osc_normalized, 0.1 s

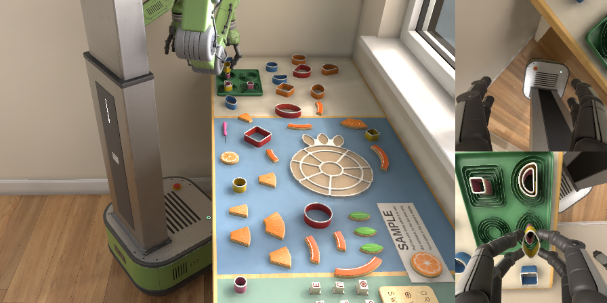R 347 23 64, 0 0 -100, -81 59 0, 18, tips 19 -17 146, 18 17 146, -18 18 146, -18 -18 146. L 239 186 67, 0 0 -100, 11 -99 0, 126, tips 18 74 147, 18 -74 147, -18 -74 147, -18 74 147. Base. Camera -647 -1241 825, 50 63 -60, 79 -61 2

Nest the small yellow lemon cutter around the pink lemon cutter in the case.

[-0.001, 0.004, -0.003, 0.000, 0.000, 0.000, 0.75, 0.000, 0.000, 0.000, 0.000, 0.000, 0.000, 0.000, 0.000, 0.000, 0.000, 0.000, 0.000, 0.000, 0.000, 0.000, 0.000, 0.000, 0.000, -1.00, 0.000, 0.000, 0.000, 0.000, 0.000, 0.000, 0.000, 0.000, 0.000, 0.000, 0.000, 0.000, 0.000, 0.000, 0.000]
